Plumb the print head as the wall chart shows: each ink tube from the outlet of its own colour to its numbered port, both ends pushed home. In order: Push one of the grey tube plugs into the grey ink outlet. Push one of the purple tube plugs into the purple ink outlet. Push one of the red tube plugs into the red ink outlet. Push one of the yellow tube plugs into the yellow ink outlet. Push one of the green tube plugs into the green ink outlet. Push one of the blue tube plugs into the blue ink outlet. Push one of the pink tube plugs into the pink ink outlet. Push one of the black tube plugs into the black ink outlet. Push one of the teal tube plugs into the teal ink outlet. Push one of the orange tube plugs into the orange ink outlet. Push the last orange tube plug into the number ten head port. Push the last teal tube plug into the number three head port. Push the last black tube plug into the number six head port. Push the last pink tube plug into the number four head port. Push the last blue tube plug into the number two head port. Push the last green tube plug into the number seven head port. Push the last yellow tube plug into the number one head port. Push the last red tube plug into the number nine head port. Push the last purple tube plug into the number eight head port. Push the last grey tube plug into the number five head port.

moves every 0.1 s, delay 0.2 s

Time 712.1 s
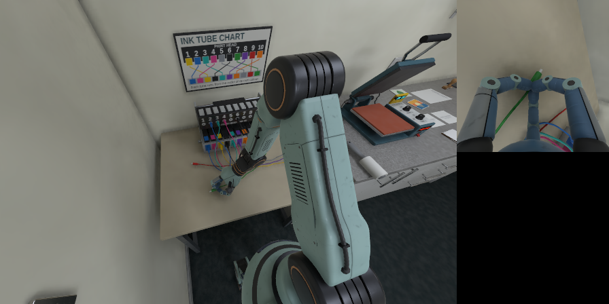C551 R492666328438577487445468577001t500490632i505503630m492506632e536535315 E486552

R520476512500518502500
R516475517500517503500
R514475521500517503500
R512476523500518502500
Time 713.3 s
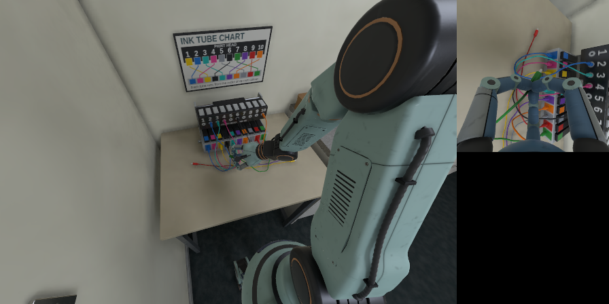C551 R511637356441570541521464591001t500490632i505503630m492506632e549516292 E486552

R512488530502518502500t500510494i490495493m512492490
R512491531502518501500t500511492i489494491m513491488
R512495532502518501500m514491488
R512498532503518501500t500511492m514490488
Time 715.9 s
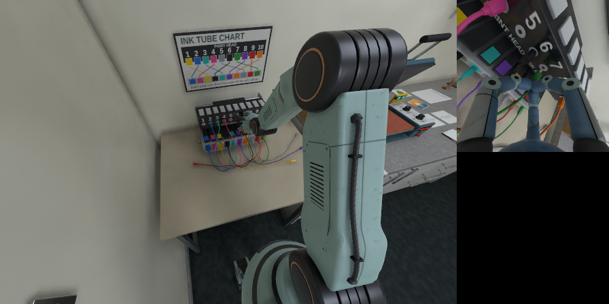C551 R526635407485561578580460546001t500491633i505503631m492506633e543527308 E486552

R498500508
R498500510t500510493i491495493m512492490
R497500511t500511492i489494491m514491488
R497499511t500512491i488493490m515490487
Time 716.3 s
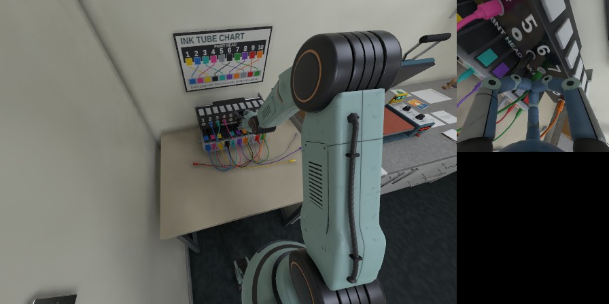C551 R526635409485561578580461546001t500490633i504503631m492506633e542528310 E486552

R497500512
R498501510500500500500t500512492
hold
R499501505
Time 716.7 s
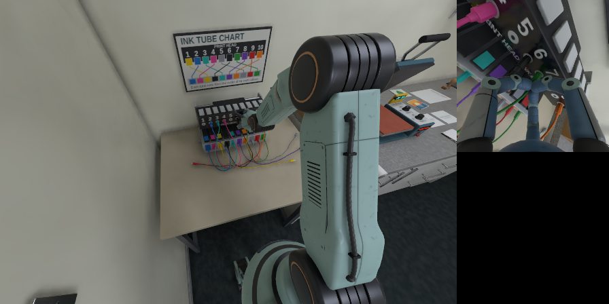C551 R525634411485561577579461546001t500490633i504502630m491506633e542529310 E486552

R500501502
R500501500
R501501498
hold
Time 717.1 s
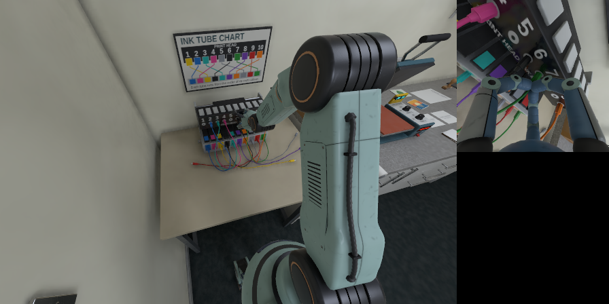C551 R525634410485561578579460546001t500490633i504503631m492506633e542528309 E486552

Rt500510493i490494492m513491489
Rt500511491i489493490m515490487
Rt500512491i488493489
hold
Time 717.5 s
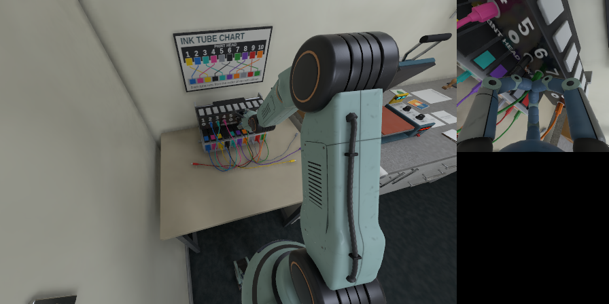C551 R525634410485561578579461546000t500491633i505503631m492506634e542528309 E486552

hold
Rt500510492i489494491m513491488
Rt500504495i497498496m507495493
Rt500497498i505503500m498499497
Rt500494500i508504502m495501499
Ri508505502m494501500
R500500499t500494501i505503502
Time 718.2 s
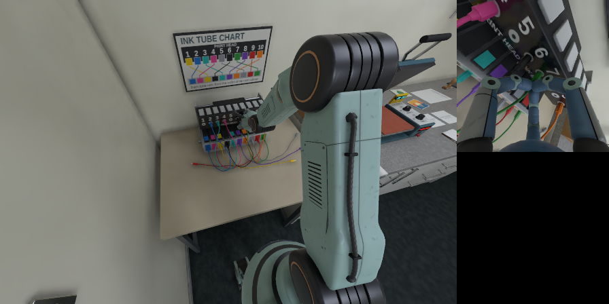C551 R525635410485561578580461546004t500489631i508505631m491506632e542528309 E486552

Rt500496501
Rt500496501m500501500
Rm501500500
Rt500498501
hold
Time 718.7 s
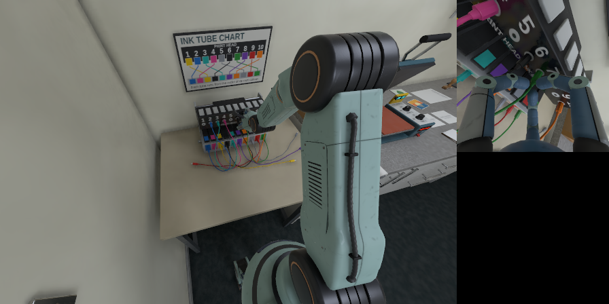C551 R525635410485561578580461546014t500484633i513507633m487507633e542528309 E486552

hold
R500493496t500497501i502501500m498501500
R502486491t500492501i505503500m495503500
R506481484500502500500t500492500m495503500
R511482478499505500500i505503500m495503500
R516487474498509500500t500500499
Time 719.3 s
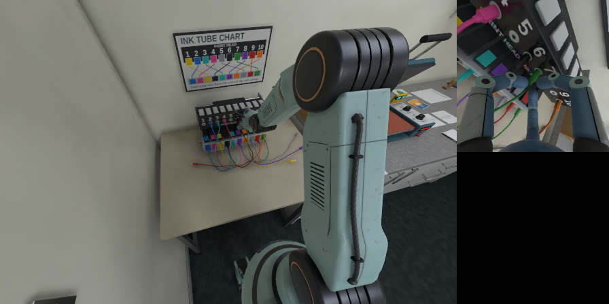C551 R526631407485561578580461546021t500479633i515509633m485509633e543524304 E486552

R520494472498514499500
R520499473497517499500
R520502475497518500500
R520504476497518500500
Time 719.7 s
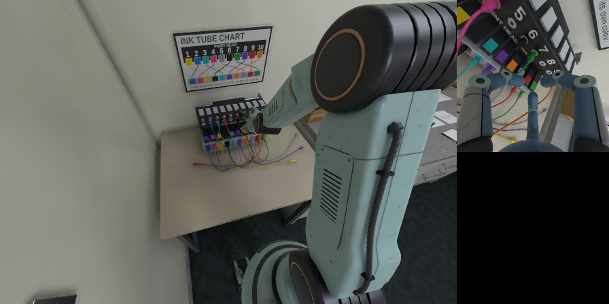C551 R534626395498563578586461533028t500477632i519511633m481511633e543518294 E486552

R521505475497518500500
R521506475497518500500
R521506476497518500500
R521507477497518501500
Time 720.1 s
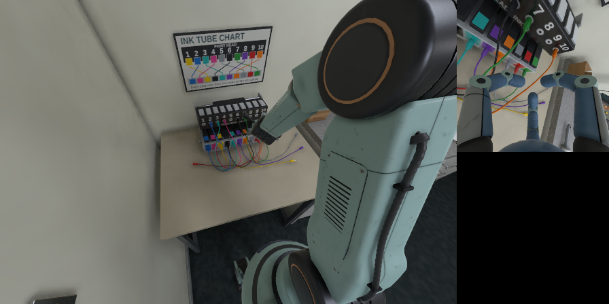C551 R545628382520567572593463508028t500478632i519511633m481511633e543516290 E486552

R522509477497518501500
R523510479497518501500
R523512481497518501500
R524515484497518501500
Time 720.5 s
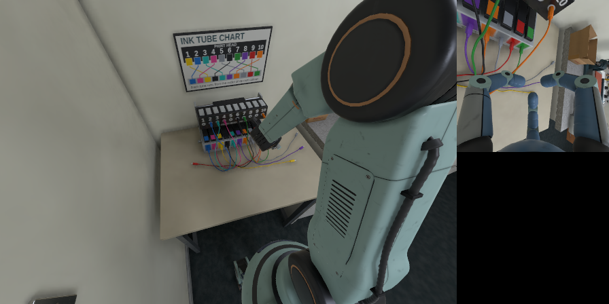C551 R555632372537570562592465485028t500478632i519511633m481511633e543515289 E486552

R525517487497518501500
R525519492498519502500
R523521496498518502500
R522523502498517502500
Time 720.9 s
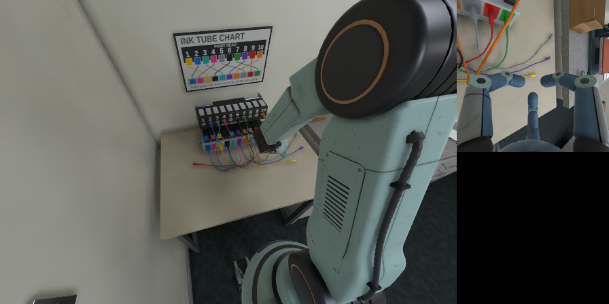C551 R565638366548573549587466465028t500478632i519511633m481511633e543518295 E486552

R520524506498517502500
R518525508498518502500
R517525509499517502500
R517524508499516502500
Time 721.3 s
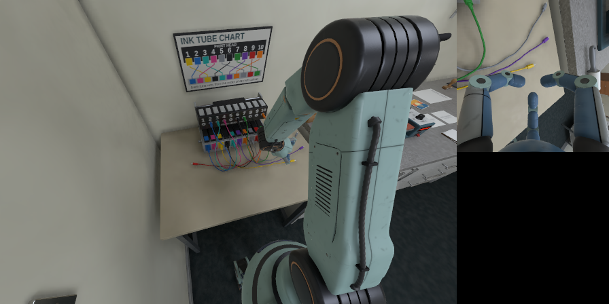C551 R574648367557576532576467443028t500478632i519511633m481511633e544527307 E486552

R515523507499514502500
R513523506500512502500
R511522505500508501500
R508519503500505501500
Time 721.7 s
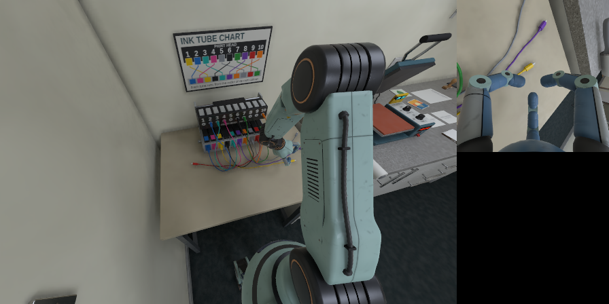C551 R581659370560578517561469428028t500478632i519511633m481511633e546536318 E486552

R505514502
R502507501500501500500
hold
R500500500
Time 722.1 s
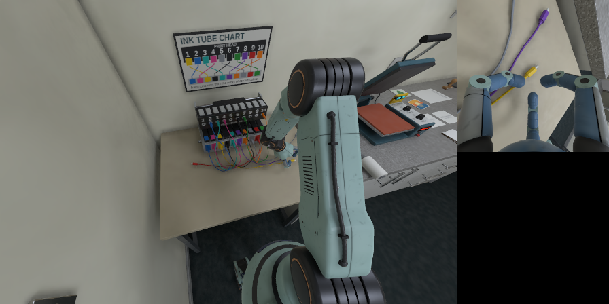C551 R584666371560579513557469424028t500478632i519511633m481511633e547542322 E486552

hold
hold
R505505502t500502500i498499499m502499499
R509509504t500504498i495497497m505497497
R509512504t500502500i498499499m502499499
